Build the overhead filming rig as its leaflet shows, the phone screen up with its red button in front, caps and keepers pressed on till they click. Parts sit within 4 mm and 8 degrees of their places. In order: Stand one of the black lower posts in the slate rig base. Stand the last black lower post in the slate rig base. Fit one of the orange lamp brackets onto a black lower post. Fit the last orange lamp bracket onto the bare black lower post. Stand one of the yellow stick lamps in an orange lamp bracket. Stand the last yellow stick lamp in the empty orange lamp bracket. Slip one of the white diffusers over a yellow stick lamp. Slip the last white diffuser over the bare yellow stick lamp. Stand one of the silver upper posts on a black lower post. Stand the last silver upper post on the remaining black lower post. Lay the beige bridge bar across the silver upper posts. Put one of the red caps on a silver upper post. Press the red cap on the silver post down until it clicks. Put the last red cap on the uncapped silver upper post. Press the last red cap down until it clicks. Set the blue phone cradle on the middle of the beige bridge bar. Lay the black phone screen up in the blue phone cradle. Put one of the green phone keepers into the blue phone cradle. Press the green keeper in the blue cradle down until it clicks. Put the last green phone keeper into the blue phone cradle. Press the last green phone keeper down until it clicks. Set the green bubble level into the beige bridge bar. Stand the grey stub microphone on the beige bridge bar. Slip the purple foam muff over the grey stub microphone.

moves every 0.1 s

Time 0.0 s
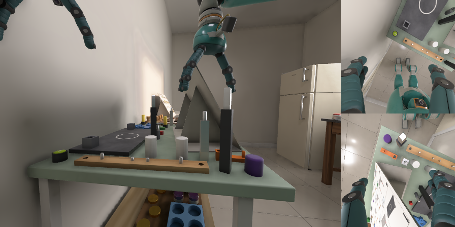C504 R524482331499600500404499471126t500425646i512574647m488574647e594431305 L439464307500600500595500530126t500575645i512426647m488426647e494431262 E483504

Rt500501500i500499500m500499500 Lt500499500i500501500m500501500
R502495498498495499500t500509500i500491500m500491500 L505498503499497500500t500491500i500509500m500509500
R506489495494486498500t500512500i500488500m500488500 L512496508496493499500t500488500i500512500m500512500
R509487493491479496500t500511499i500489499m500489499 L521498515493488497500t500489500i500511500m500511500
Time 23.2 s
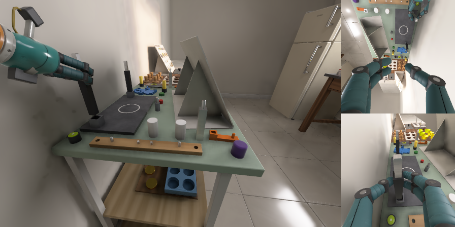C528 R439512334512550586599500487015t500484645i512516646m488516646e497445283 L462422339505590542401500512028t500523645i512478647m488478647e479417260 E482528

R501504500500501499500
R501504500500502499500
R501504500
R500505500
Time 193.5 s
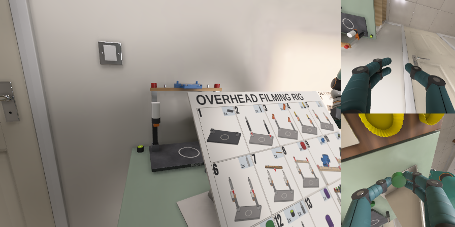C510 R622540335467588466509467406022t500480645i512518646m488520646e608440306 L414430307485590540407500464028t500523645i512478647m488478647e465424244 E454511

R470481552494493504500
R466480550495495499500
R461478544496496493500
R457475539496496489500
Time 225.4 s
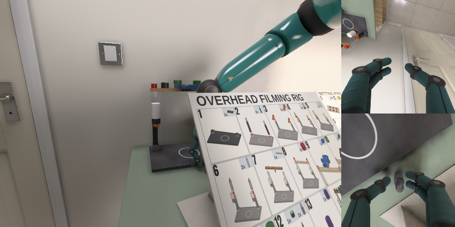C510 R529554342503600499595497470028t500477646i512522647m488523647e586452329 L414430307485590540407500464028t500523645i512478647m488478647e465425244 E454511

Rt500505498i500497499m500497499
Rt500503500i500497500m500498500
Rt500504500i500495500m500496500
Ri500496501
Ri500496500m500496500
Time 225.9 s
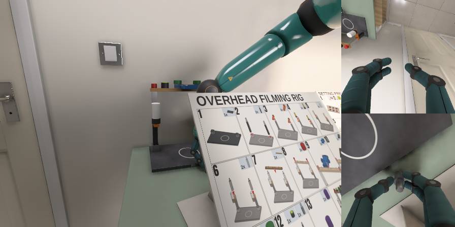C510 R529554342503600499595497470016t500484646i512517647m488517646e586452329 L414430307485590540407500464028t500523645i512478647m488478647e465425244 E454511

Rt500502499i500498499m500499500
Rt500505498i500496498m500498499
Ri500496498m500498499
R500498500t500506498i500494498m500497499
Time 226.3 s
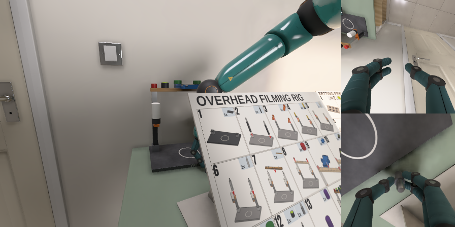C510 R529554342503600499595497470013t500485645i512516647m488515646e586452329 L414430307485590540407500464028t500523645i512478647m488478647e465425244 E454511

R500489501t500506498m500497499
R501479501500501500500t500507498i500493498m500496499
R506469501500504501500t500508497i500492497m500495498
R511461502500507501500
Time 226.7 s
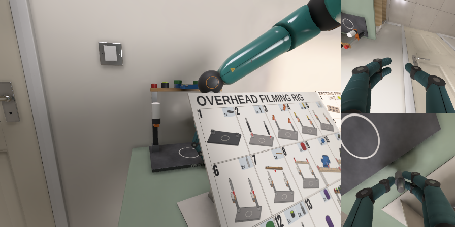C510 R530546342502600499595498467012t500486645i512516646m488514646e590449325 L414430307485590540407500464028t500523645i512478647m488478647e465425244 E454511

R516455506500509500500i500491497
R520451511500511500500t500509496m500495498
R522450517500511501500t500510496i500490497m500494498
R523451522500510501500t500511495i500489496m500493498
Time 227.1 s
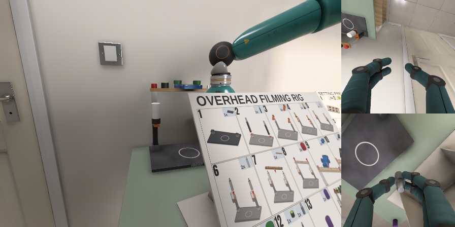C510 R538525347501600499589499454011t500486645i512516646m488514645e602445315 L414430307485590540407500464028t500523645i512478647m488478647e465425244 E454511

R521451525500509500500
R518451527500507500500e506502495
R512450527500505500500
R506448527500505500500
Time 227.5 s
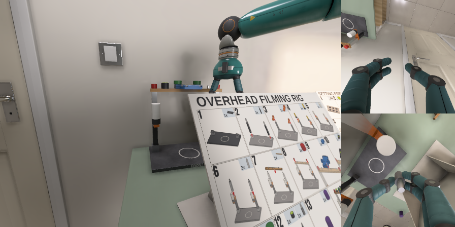C510 R546504358499600499583501444011t500486645i512516646m488513646e605445312 L414430307484590540407500464028t500523645i512478647m488478647e465425244 E454511

R499451528500505499500
R493455530501505500500
R490461532502507501500
R489469531503508501500
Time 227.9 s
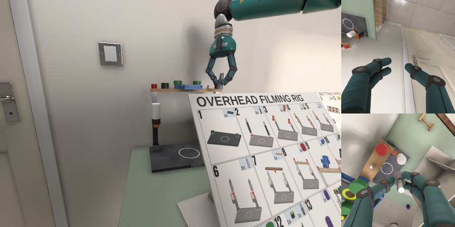C510 R544484370498600500578502437011t500486645i512516646m488513646e597443319 L414430307485590540407500464028t500523645i512478647m488478647e466425244 E454511

R487479528502509500500
R486487524501510499500
R489497518501509498500
R492505511501506499500t500509497i500490497m500495498
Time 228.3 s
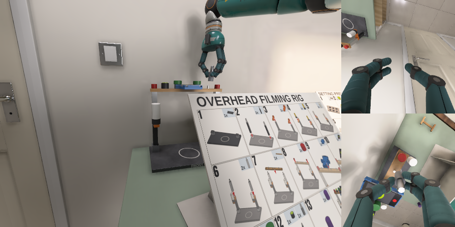C510 R539478380499600502569502427011t500486645i512516646m488513646e586441325 L414430307485590540407500464028t500523645i512478647m488478647e466425244 E454511

R496506506501503499500t500507497i500491497
Rm500496498
R500500500t500507497
Rm500496499
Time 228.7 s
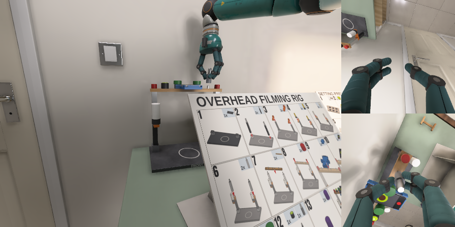C510 R538479382500600502567502426012t500486645i512515646m488513645e584441326 L414430307485590540407500464028t500523645i512478647m488478647e465425244 E454511

hold
R500501500
R500502501499500500500
R500503501
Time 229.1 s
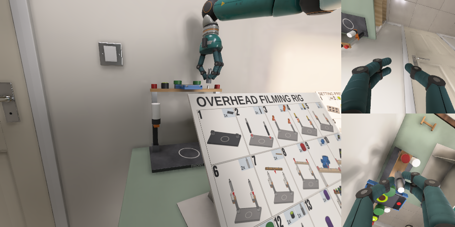C510 R538479382500600502567502426012t500486645i512515646m488514646e584441326 L414430307485590540407500464028t500523645i512478647m488478647e465425244 E454511

R499503501
R499504501
R499505501
R500506500
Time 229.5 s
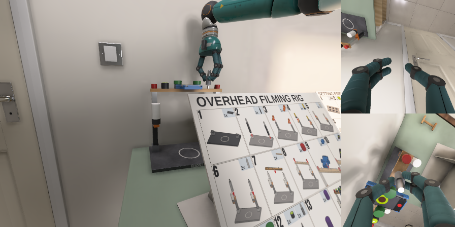C510 R537481383500600501567501426012t500486645i512515646m488513646e584442326 L414430307485590540407500464028t500523645i512478647m488478647e465425244 E454511

R500506500
R500506500
R500506500
R500506500
